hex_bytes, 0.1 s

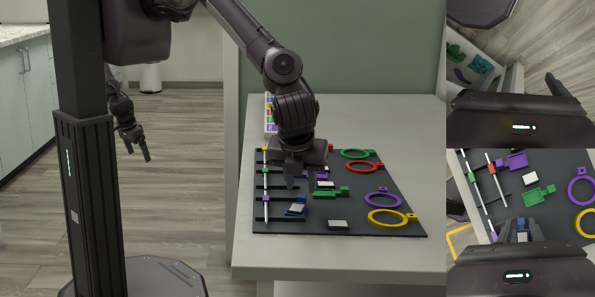R 158 429 995, 16 89 43, 94 0 -35, 35. L -327 667 1852, 22 96 19, -65 0 76, 110. Base. Camera 1305, 0 33 94, 100 1 0

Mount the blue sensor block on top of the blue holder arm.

8097FA807808819803AD9800800800800800800000800800800
